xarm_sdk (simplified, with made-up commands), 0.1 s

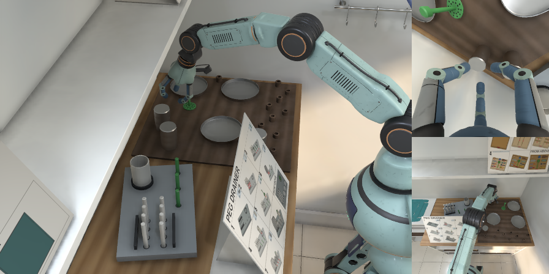R 689 -257 165, 33 -12 -93, 1 99 -12, 44, tips 0 -30 146, 26 15 146, -26 15 147. Base. Camera 328 1128 1148, 14 -76 -64, -99 -17 -2
arm.set_servo_cartesian([689.0, -257.1, 164.8, -172.6, 19.5, -178.2])
arm.set_gripper_position(263)
arm.move_thumb(0.0, -30.1, 146.4)
arm.move_index(25.9, 15.2, 146.2)
arm.move_middle(-25.7, 15.1, 146.7)
base.move(0.0, 0.0, 0.0)

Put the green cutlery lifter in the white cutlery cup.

arm.set_servo_cartesian([680.5, -311.6, 167.0, -172.8, 21.9, -185.8])
arm.set_gripper_position(268)
arm.move_thumb(0.0, -30.4, 146.5)
arm.move_index(26.2, 15.6, 146.9)
arm.move_middle(-26.2, 15.6, 146.8)
base.move(0.0, -0.1, 0.0)
